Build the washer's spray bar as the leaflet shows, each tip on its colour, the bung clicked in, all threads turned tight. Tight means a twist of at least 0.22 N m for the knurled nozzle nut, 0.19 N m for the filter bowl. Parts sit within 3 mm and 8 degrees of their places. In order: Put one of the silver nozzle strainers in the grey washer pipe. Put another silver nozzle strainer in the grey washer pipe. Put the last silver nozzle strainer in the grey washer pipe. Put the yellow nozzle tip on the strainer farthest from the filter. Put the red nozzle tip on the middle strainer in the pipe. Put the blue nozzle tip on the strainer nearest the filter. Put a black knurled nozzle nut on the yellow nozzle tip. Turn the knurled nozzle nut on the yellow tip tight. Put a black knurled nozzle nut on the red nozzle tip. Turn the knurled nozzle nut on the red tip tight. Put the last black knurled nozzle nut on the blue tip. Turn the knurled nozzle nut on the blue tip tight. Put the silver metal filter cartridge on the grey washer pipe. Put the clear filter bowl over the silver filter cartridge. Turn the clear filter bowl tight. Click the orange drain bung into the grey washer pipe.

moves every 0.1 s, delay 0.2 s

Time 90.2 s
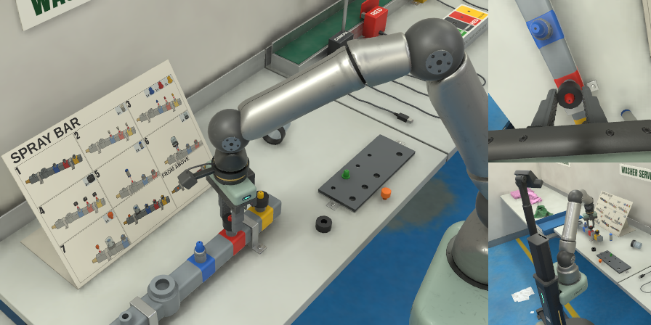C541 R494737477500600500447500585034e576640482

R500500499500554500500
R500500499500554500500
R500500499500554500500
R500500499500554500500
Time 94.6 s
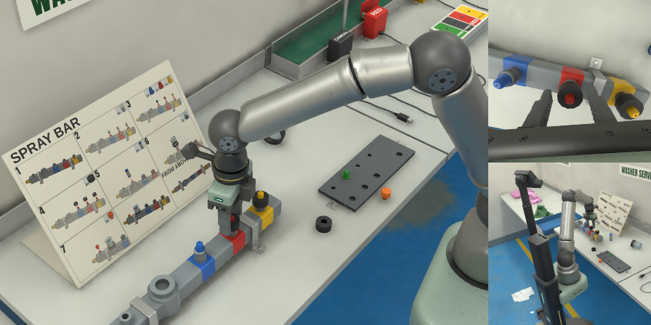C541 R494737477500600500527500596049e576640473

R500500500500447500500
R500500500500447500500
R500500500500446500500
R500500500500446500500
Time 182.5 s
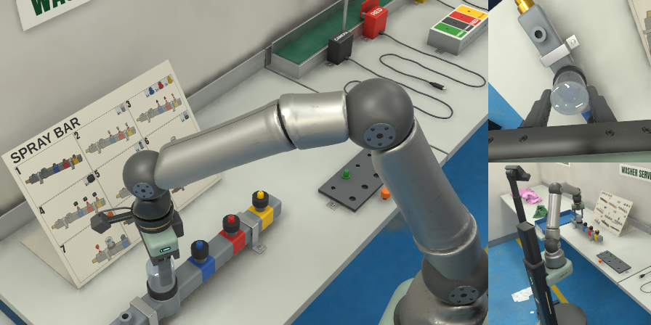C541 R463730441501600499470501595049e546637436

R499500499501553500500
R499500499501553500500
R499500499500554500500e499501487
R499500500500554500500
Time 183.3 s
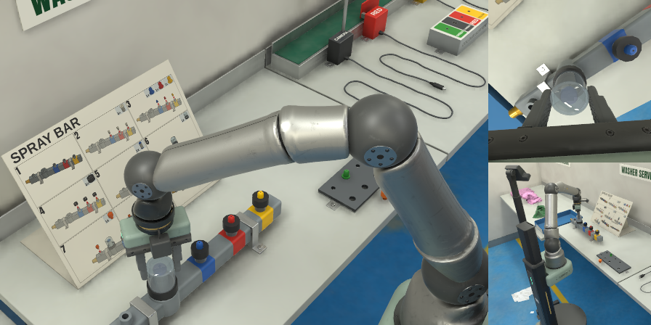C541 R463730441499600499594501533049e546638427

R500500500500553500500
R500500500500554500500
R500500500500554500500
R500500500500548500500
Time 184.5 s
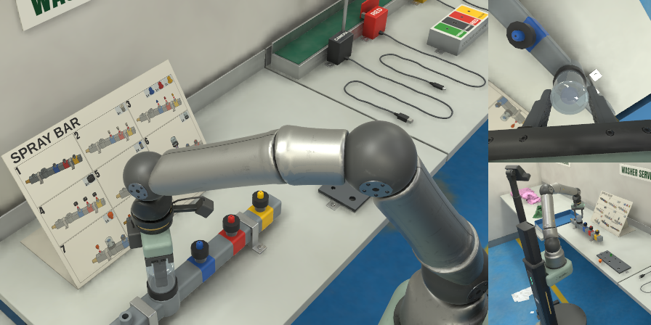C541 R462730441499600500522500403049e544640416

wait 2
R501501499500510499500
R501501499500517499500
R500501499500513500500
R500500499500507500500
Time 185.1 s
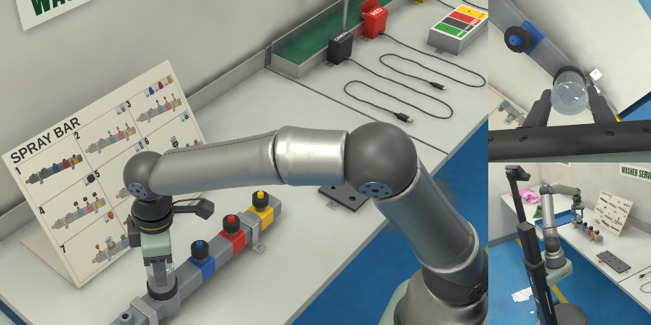C541 R463730441500600500517500401049e544641416

hold
hold
R501500499500503500518
hold
hold
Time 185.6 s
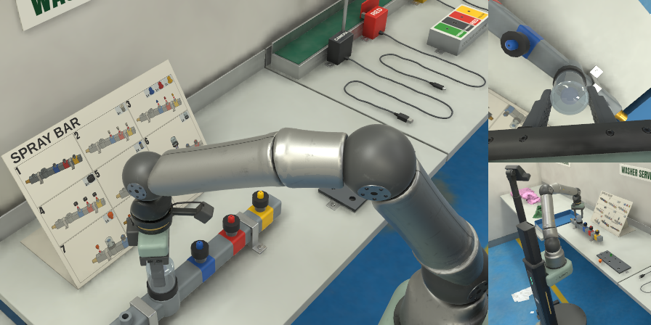C541 R462730441500600500507500400049e544641415

hold
hold
hold
R501486502500499500500
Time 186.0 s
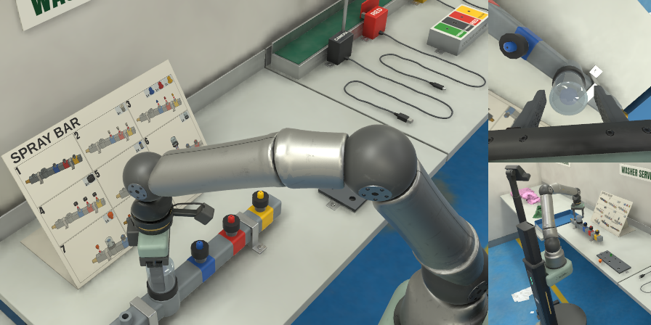C541 R463730440500600500505500400067e544641415

R506473505500496500500
R523474515500485500500
R540484526500475500500
R549495533500471500500
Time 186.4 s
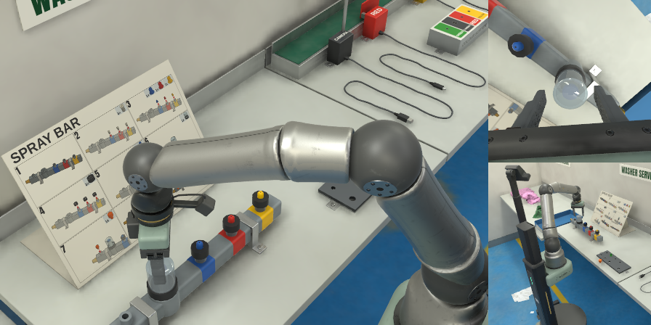C541 R464724441500600500508500400067e547639416

R551505533500470500500
R550510532500470500500
R550510533500471499500
R550511533500471499500
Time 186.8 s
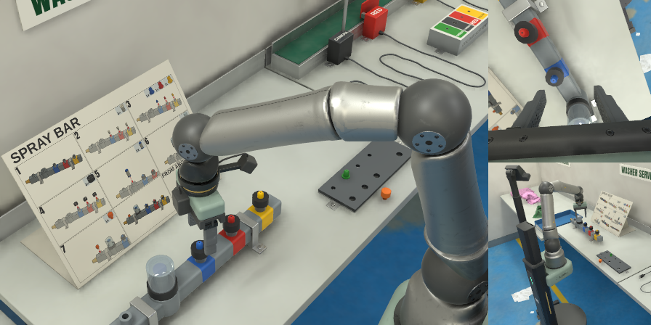C541 R484721455499600500548501412067e565630428

R551511533500470500500
R551511533500470500500
R550511533501470499500
R550511533501470499500
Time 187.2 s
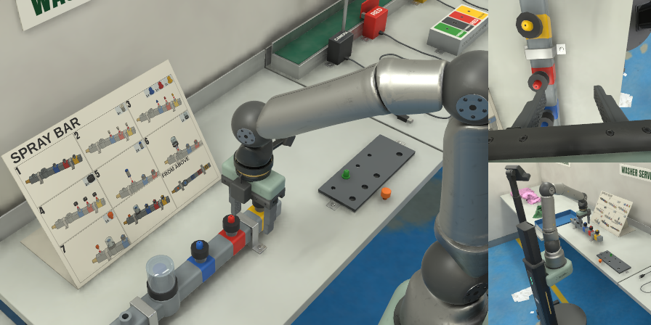C541 R507726469499600500582501443067e581626438

R550510533500471500500e533502515
R550511533500471500500e533503515
R550511533500470499500e530504513
R550511533501470499500e529506512
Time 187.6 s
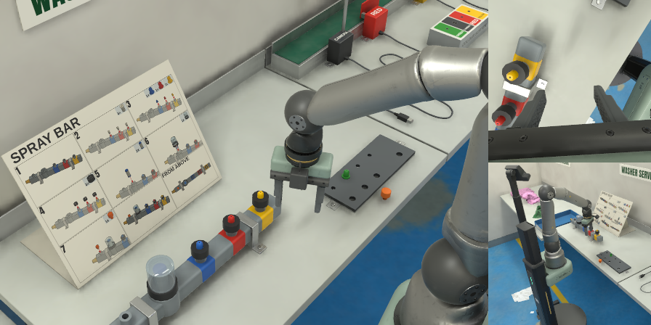C541 R527731482499600500598501480067e597626445

R550511534501470500500e531508513
R550510534500470499500e533510515
R550511534501471499500e536513517
R550513534501471500500e540517519
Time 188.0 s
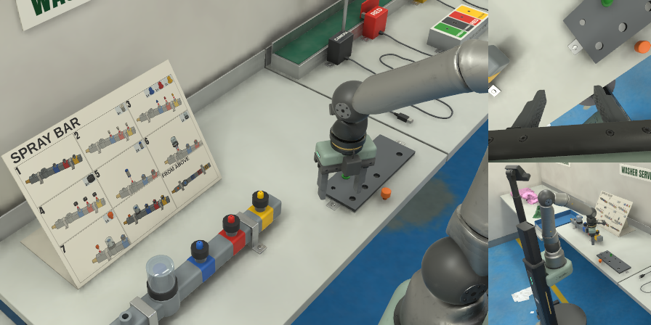C541 R552736499499600499595501531067e611629451

R547515532501472499500e539520520
R533517523501481499500e526516517
R519516513500490499500
R508509506
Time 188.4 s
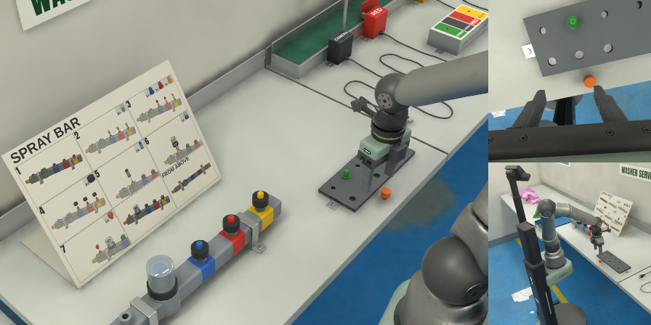C541 R572742512499600499575501566067e629637459

R502503503
hold
hold
hold
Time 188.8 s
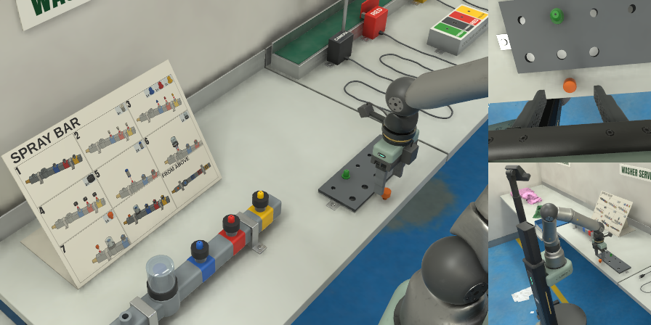C541 R579747517500600499565501576067e633639463

hold
R500508500500500500475
R500517499
R500519500
R500516500
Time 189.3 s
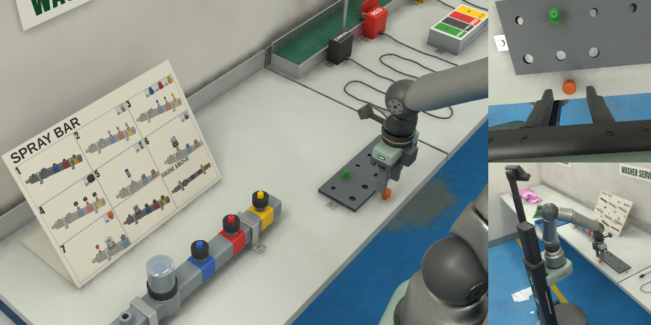C541 R579749517500600499566501576046e632639464

R500509500
hold
R500500500
hold
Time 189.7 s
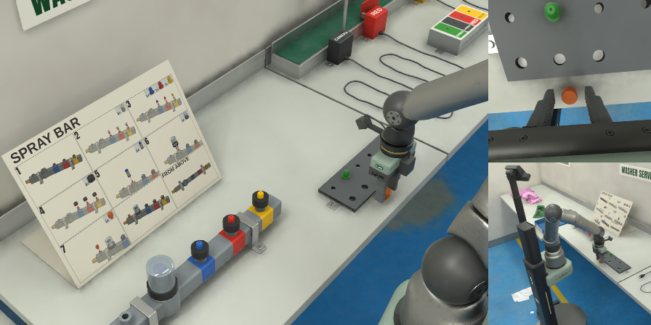C541 R579755517500600499565501576042e631641469

R500500500501500500470
hold
R500500500500500500500
hold
R499498500
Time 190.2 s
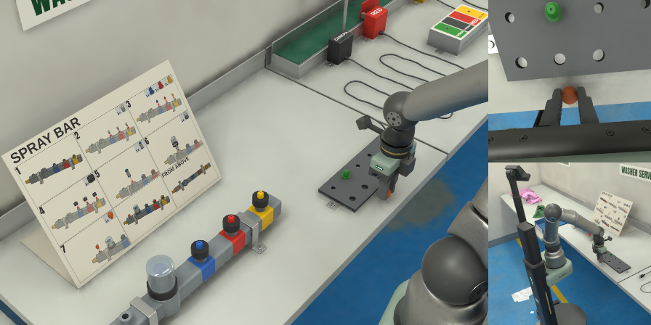C541 R579755517500600500565500576021e631641468

R497487498
R492475494
R478471483
R463473474
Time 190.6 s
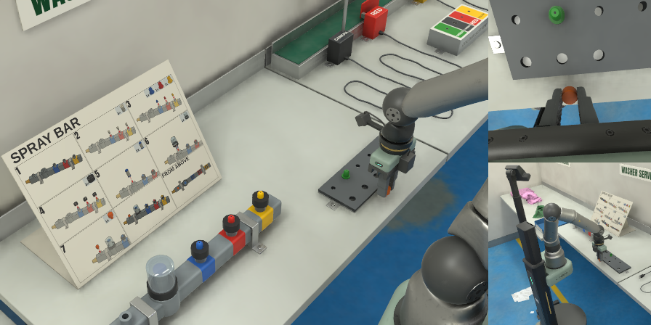C541 R578751516500600500566500576020e631640467

R455479469e482489489
R453483467e481492495
R452485466e479492496
R452486465e475491496
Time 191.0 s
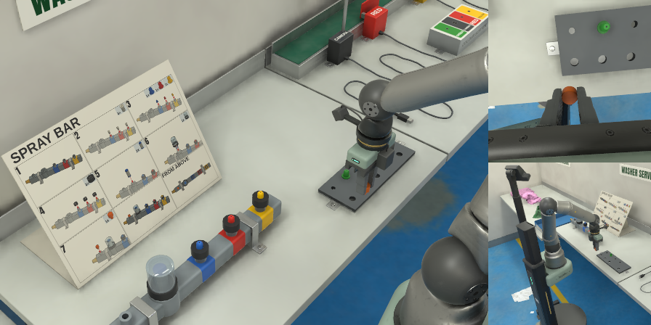C541 R562740505501600500566499576020e624634459

R452487465e473491496
R452487466e470492494
R452486466e468492491
R452486466e465492487
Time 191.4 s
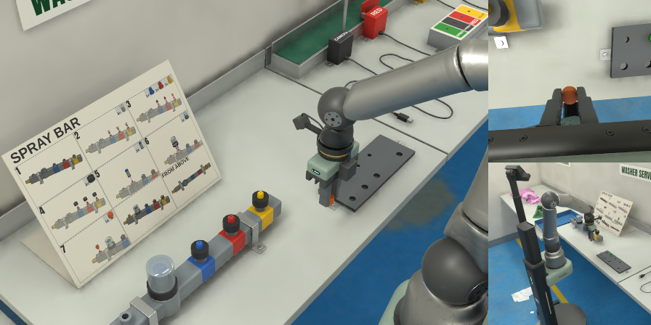C541 R543735491501600500565499576020e613630456

R452487466e463493481
R452487466
R452486466
R452486467
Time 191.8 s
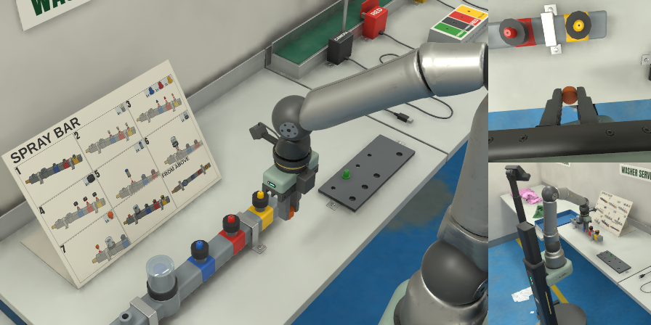C541 R522729476501600500566500576020e596627450

R453486467
R453486466
R453487467
R453487467
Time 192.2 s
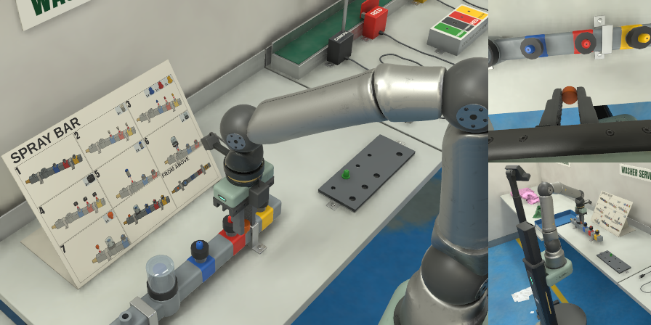C541 R498721459500600500565500576020e578627433

R453486467e465515469
R453486467
R452488466
R452490467
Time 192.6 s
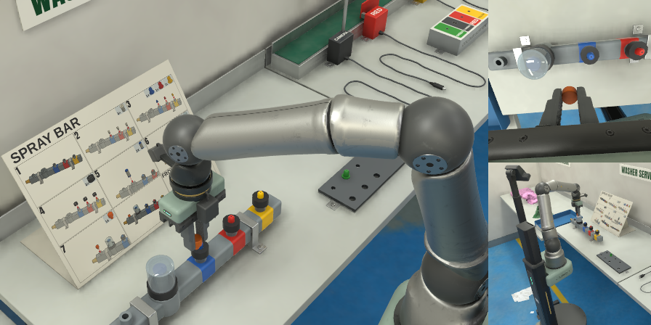C541 R479716446500600500566500576020e561632418

R453498467
R456510468
R468530477e471525485
R482545488e480520487
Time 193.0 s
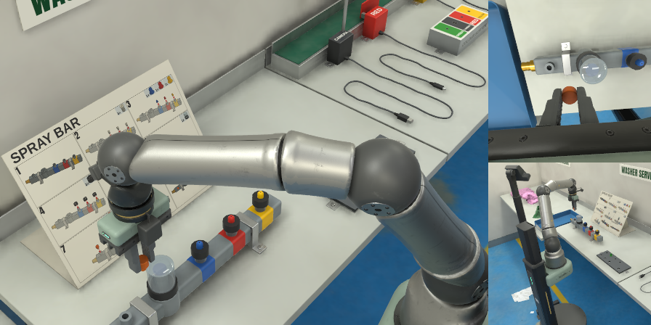C541 R455713428501600500565500576020e545642409

R493542496e488513492
R498530500
R500515501
hold
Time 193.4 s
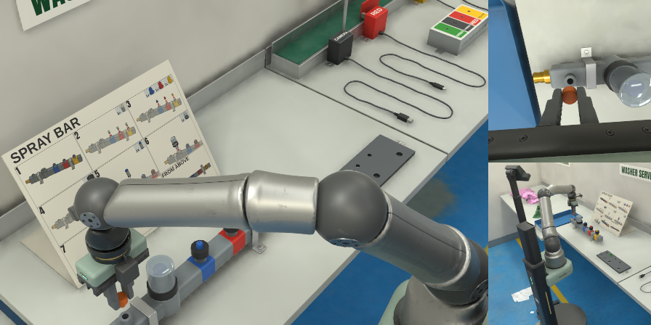C541 R448730423500600500565500576020e534651404

R501500500
hold
R500501500
R500508500
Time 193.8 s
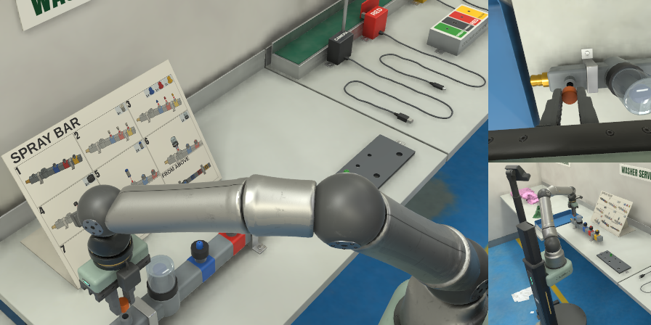C541 R448732424500600500565500576020e534652404

R500515500
R500516500
R500514501
R499509500
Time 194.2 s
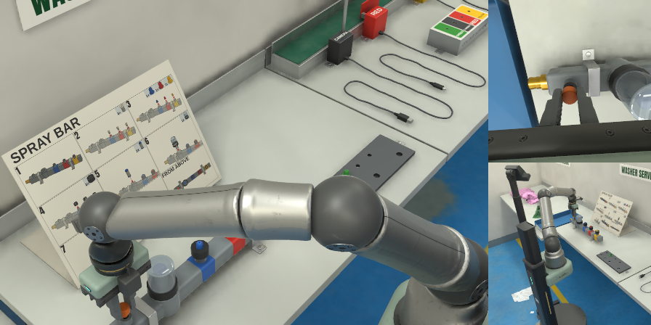C541 R448737424500600500565500576020e533653403

hold
hold
R500511500
R500516500
R499519500
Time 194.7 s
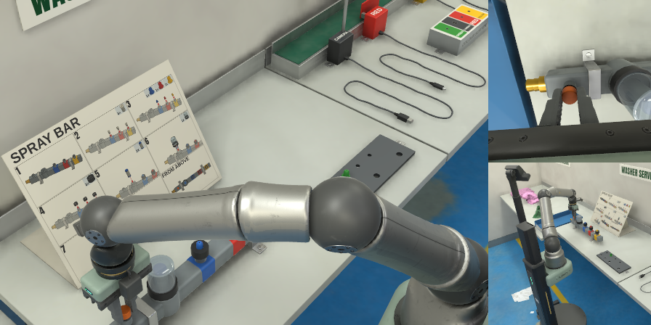C541 R448738424500600500565500576020e532654403

R499522500
R500519500
hold
hold
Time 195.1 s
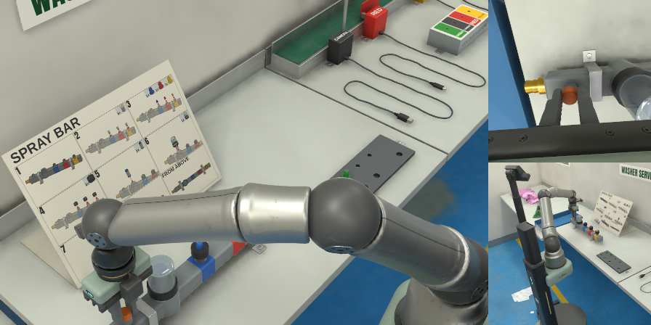C541 R448740424499600499565501576020e532654403

R500508500
R500500500
R500498500
hold
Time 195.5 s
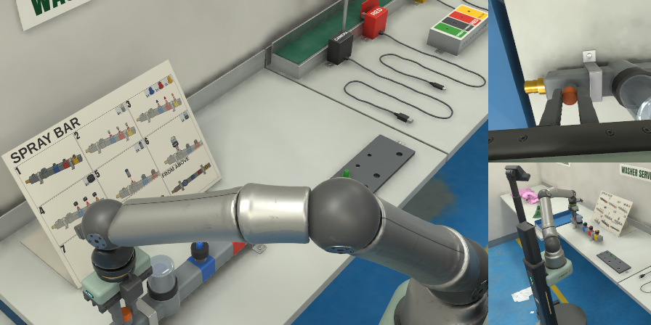C541 R448740424500600500565501576020e532654403

hold
R500498500500500500519
hold
hold
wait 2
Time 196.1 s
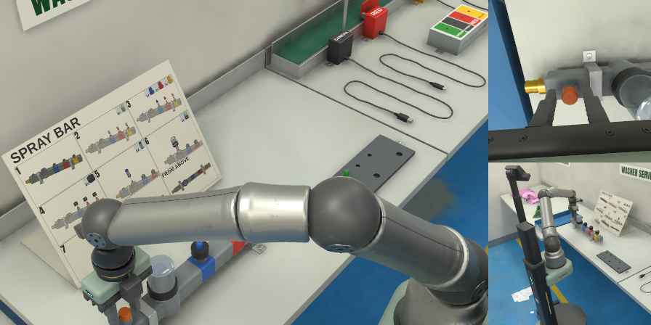C541 R448739424500600500565501576039e532654403

hold
R500489500
R502476500e507494500
R510465500e515487501
R517460501e523481504
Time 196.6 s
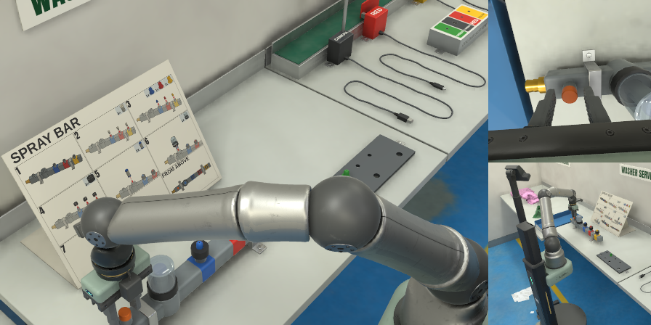C541 R448737424500600500565500576039e533653404

R525460503
R528464502
R524473502
R516482501
